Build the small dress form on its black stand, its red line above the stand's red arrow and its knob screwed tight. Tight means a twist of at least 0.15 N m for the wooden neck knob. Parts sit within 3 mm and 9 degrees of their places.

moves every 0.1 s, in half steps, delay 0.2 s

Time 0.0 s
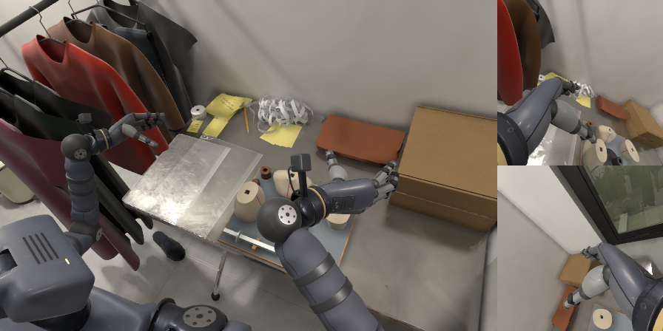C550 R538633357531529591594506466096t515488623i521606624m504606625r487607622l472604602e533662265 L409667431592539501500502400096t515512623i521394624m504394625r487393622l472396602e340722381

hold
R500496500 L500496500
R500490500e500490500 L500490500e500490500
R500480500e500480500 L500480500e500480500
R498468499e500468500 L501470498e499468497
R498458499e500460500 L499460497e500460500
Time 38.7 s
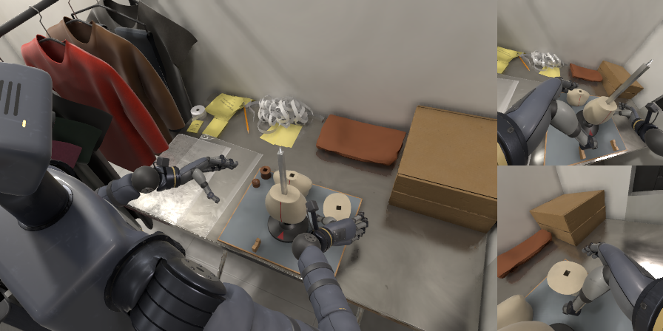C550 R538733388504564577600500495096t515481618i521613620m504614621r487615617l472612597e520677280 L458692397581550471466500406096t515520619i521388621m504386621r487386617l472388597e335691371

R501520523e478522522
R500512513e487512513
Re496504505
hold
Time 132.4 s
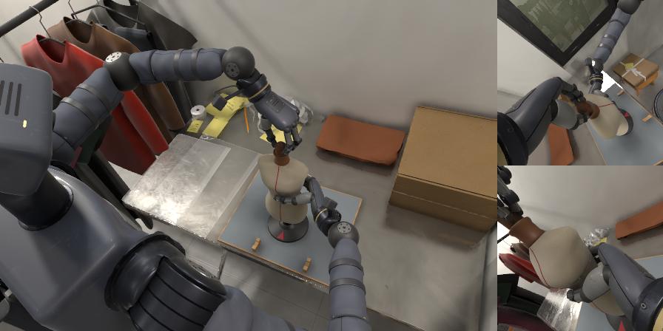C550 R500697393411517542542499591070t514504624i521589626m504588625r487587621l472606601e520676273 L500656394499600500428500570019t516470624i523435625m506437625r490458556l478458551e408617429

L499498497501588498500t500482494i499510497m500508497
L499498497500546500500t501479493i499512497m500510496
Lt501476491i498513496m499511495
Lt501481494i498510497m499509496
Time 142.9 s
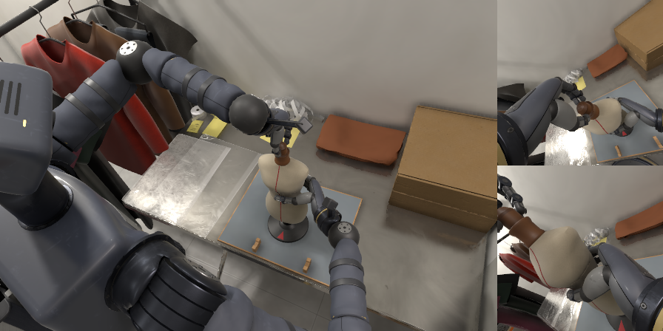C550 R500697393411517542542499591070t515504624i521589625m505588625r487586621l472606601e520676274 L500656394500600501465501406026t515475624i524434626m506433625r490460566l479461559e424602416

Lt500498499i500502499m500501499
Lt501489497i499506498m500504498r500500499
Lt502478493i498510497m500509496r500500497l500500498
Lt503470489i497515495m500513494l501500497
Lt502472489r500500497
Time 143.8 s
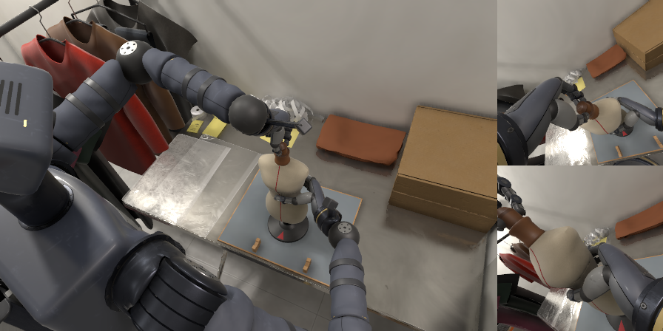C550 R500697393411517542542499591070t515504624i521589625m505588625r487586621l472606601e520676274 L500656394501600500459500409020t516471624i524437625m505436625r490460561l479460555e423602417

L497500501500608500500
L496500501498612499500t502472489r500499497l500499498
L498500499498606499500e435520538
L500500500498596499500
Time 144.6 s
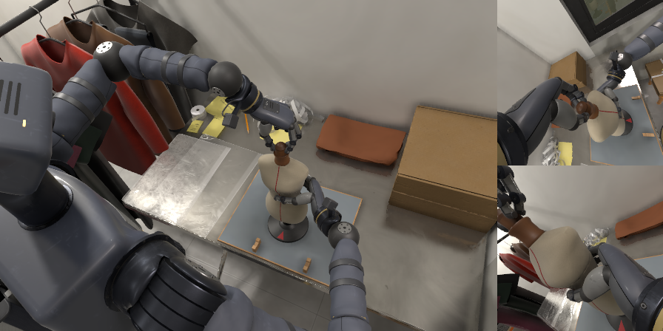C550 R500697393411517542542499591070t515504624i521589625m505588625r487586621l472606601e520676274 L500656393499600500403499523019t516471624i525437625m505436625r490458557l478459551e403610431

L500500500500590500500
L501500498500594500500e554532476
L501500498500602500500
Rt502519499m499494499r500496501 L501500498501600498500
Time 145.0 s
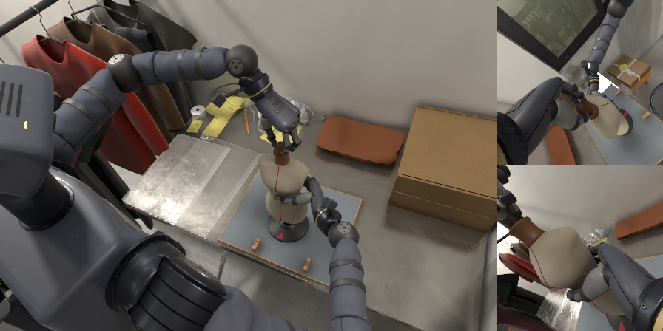C550 R500697393411517542542499591070t515504624i521589625m505588625r487586621l472606601e520676273 L500656394499600500436500577019t516471624i525437625m506436625r490458556l478458551e410618428

L499500497501564498500
hold
hold
hold
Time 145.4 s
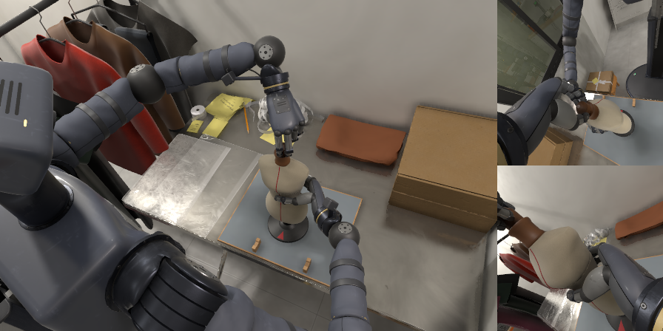C550 R500697393411517542542499591070t515503624i521589626m504588625r487586622l472606601e520676274 L500656393500600499479501598019t516471624i525437625m506436625r490458556l478459551e421620421

hold
L500498500500496500500t502475491i497513495m499512495
L500498500499492502500t501488497i499506498m500506498e496490505
L500498500500484500500t500501500i500499500m501500500
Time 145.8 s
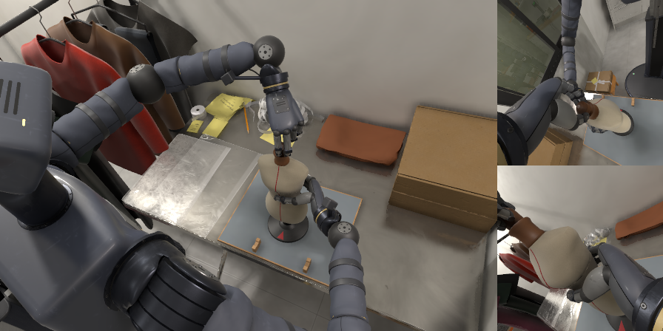C550 R500697393411517542542499591070t515503624i521589626m504588625r487586622l472606601e520676274 L500656394500600500477500597019t515471624i525437625m506436625r490458556l478458551e421620422

L498498499502470501500t500502500i500498500m501498500
L498498499502438501500t501503500i500497500m500497500
L499498502500408500500t501503500i500496500m499496500
L497498501499402497500t501505500i500492500m499494500r500502502l500501502e431462536
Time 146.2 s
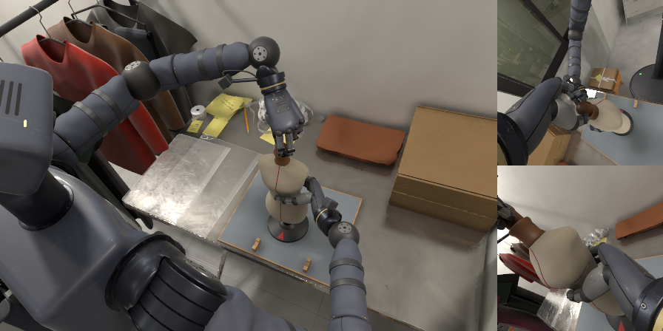C550 R500697393411517542542499591070t515504624i521589625m504588625r487586622l472606601e520676274 L500656394499600500446499584026t515474624i525434625m507433625r490458556l478459551e415619426

L498498499501408498500t500504500i499493500m500496500r500502506l500501503e446438522
L499500497500412500500i499496500l501503504
L501500496498414499500i499500500l501501505e480430498
L501500498498416499500r500500502e494444492
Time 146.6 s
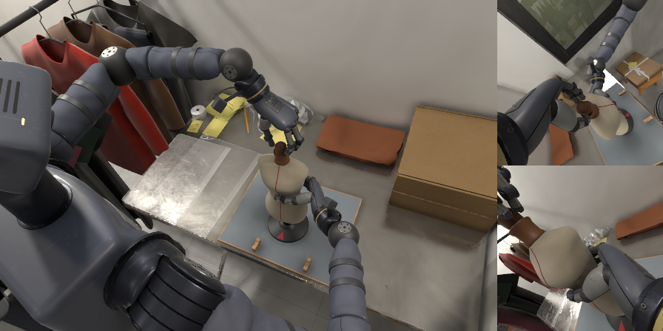C550 R500697393411517542542499591070t515504624i521589625m504588625r487586622l472606601e520676274 L499656394499600501408499539036t515478624i524427625m506428625r490460561l478460554e403608431

L498500499500414500500r500500502l500500503e513488492
L500500500500408500500r500500502e533520490
L502498501500400500500r500500502l500500502
L503498499500394500500r500500502
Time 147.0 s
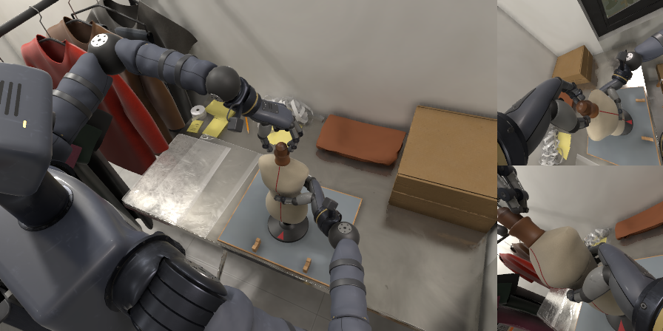C550 R500697393411517542542499591070t515504624i521589625m504588625r487586622l472606601e520676274 L499656394500600500403500477035t515479624i524428625m506428625r490460563l478461558e405604429

L501498498500390500500r500500502
L501500498500388500500e581480440
L500500500502412501500
L498500499501456503500
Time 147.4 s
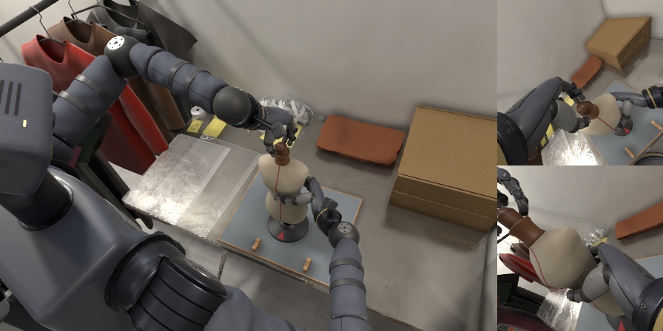C550 R500697393411517542542499591070t515504624i521589625m504588625r487586622l472606601e520676274 L500656394501600499447500415035t515479624i524428625m506428625r490460566l478461559e420600420

Le513492487
hold
L498498499500500500500
hold
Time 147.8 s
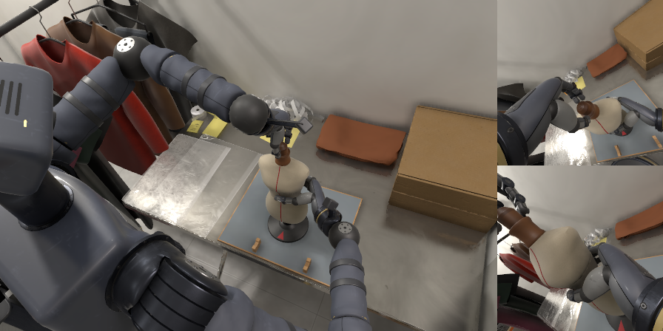C550 R500697393411517542542499591070t515504624i521589625m504588625r487586622l472606601e520676274 L499656394500600500465500406035t515479624i524428625m506428625r490460566l478461559e424599416

hold
hold
Lt500498500i500502500m500502500
Lt500495500i500505500m500505500
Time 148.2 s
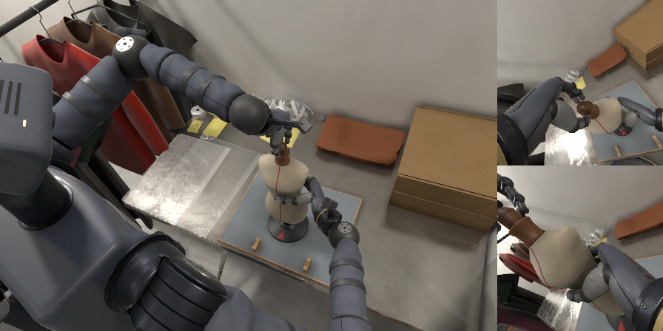C550 R500697393411517542542499591070t515504624i521589625m504588625r487586622l472606601e520676274 L500656394500600500465500406035t515479624i524428625m506428625r490460566l478461559e424599416

Li500505500m500505500
Lt499495500i500505500m500505500
Lt499496500i500505500m500505500
Lt499500500i500503500m500505500
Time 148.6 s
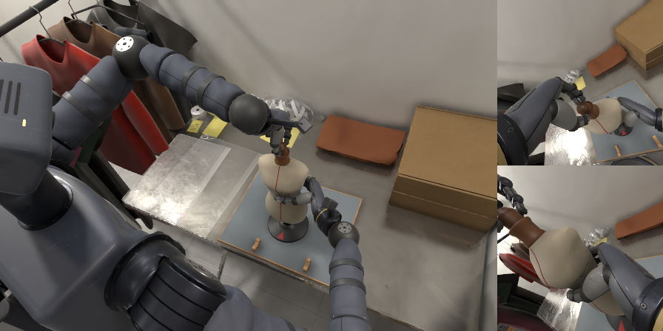C550 R500697393411517542542499591070t515504624i521589625m504588625r487586622l472606601e520676274 L500656394500600500465500406025t515474625i524433626m506434625r490460566l478461559e424599416

Lt500498500m500501500
Rt501520499m501495500r501497499 Lt501487497i499506498m500505498r500500499l501500499
Lt502475492i498511496m499509495r500500497l501500497
Lt503470489i498514495m499513494
Lt503472489r500500497
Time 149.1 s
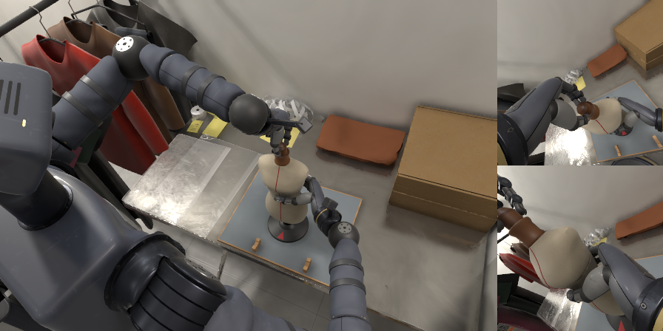C550 R500697393411517542542499591070t515504624i521589625m504588625r487586621l472606601e520676274 L500656394500600500465500406023t515473625i524435626m506436625r490460565l479461559e424599416

L500498500500506500500i498515496m500513495r500500497l500500498
L498500499500514500500t503473490l500500498
L498500499500544500500i497515495r500500497l500500498
L498500499497582501500r500500497l500499498
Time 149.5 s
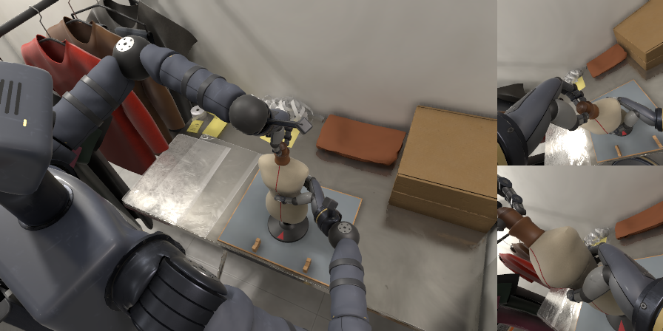C550 R500697393411517542542500591070t515504624i521589625m505588625r488586621l472606601e520676274 L500656394500600500462500408020t516471624i524436625m506436625r490460562l479461556e423599416

L497500501497606501500e422516557
L497500503498614499500r500499498l500499498
L497500501500608500500e432522541
L500500500500596500500e451518526
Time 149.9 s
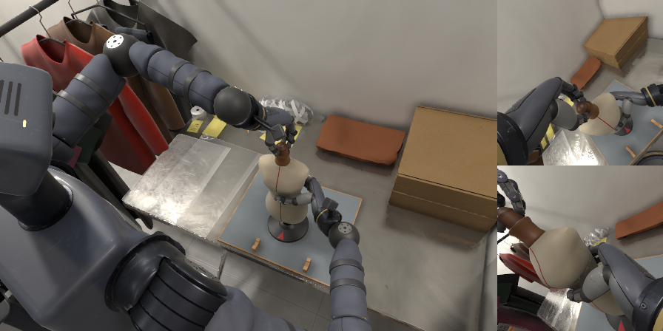C550 R500697393411517542542500591070t515504624i521589625m505588625r488586621l472606601e520676274 L500656394499600500416500445020t516471624i524436625m506436625r491460559l479460553e409602427

L501500498498590499500t502473490r499499498l500499498
L501500498498586499500
L500500500498584499500
L499500502500586500500i498515495r500498499e522568497
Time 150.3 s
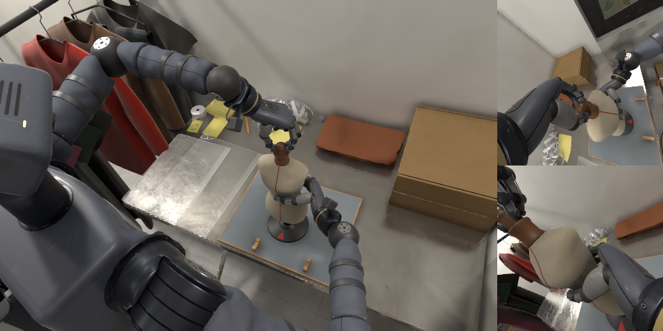C550 R500697393411517542542499591070t514504624i521589625m505588625r488586621l472606601e520676273 L500656393500600500401500513020t516471624i524436625m506436625r490459557l478459552e403608431

L500500500500594500500
L501500498500600500500
L501500498502606501500
L501500498502602501500
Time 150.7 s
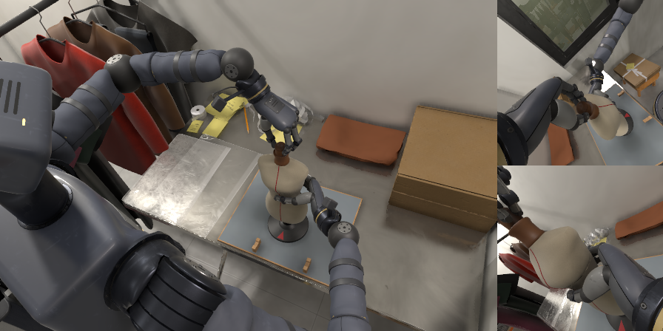C550 R500697393411517542542500591070t514504624i521589625m505588625r488586621l472606601e520676274 L500656394500600499436500576020t516471624i524436625m506436625r490457556l478458551e410620428

L499500497500564500500
L498498499500524500500
Rt503520500r500497500
hold
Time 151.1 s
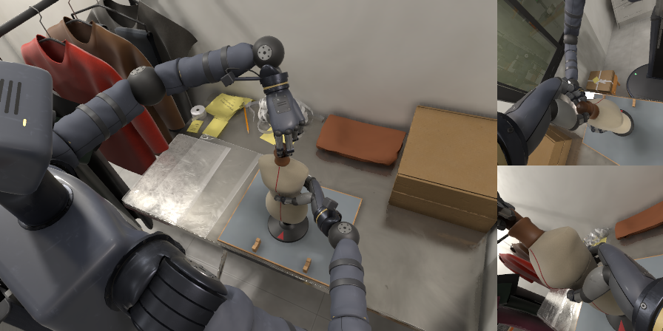C550 R500697392411517542542499591070t514504624i521589626m505588625r488586621l472606601e520676274 L500656393500600499478501598019t516471624i524436625m506437625r490457556l478458551e421622421

hold
hold
L501498498
hold
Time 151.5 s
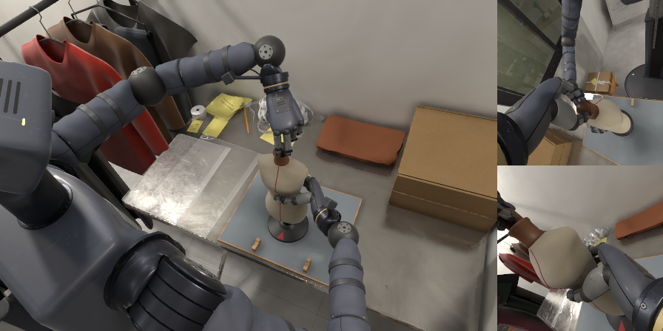C550 R500697393411517542542499591070t515504624i521589625m505588625r487586621l472606601e520676274 L500656394500600499478501598020t516471624i524436625m506437625r490457556l478458551e421622421

Lt500473490
hold
L501498498
Lt501474490i497514495m500512495
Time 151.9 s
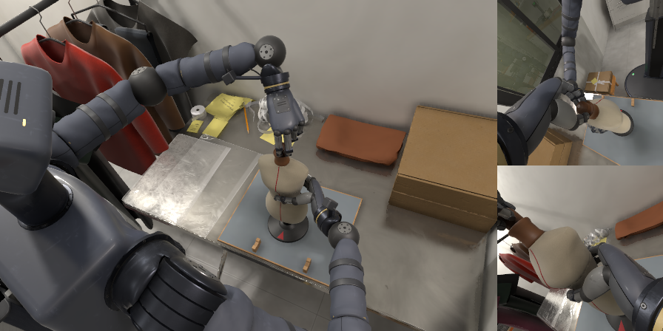C550 R500697393411517542542499591070t515504624i521589625m505588625r487586621l472606601e520676274 L500656394500600499478501598020t515471624i524436625m506436625r490457556l478458551e421622421

L498498499502498501500t500487497i499507498m500506498
L498496499502496501500t500501500i500499500m500500501
L498496499500488500500t500502500i500498500m500498500
L500498500500478500500t500502500i500497500m500497500e479498514
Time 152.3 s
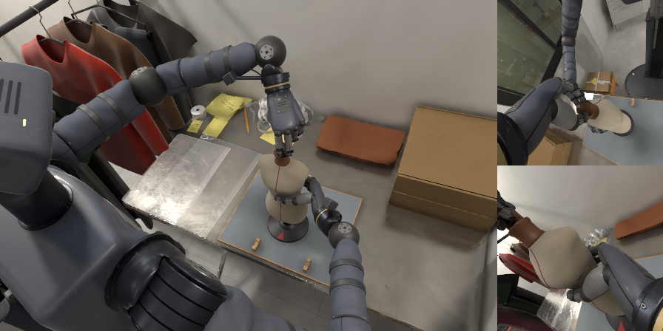C550 R500697393411517542542499591070t515504624i521589625m505588625r487586621l472606601e520676274 L500656394499600500477500597020t515472624i524436625m506436625r490457556l478458551e421622421

L500498500500450500500t500502500i500496500m500496500
L498498499502418501500t500505500i500494500m500493500r500502502l500501502e434488541
L496500501501402498500m500495500r500501504l500501503
L496498501499402497500t500503500i499497500r500502507l501503504
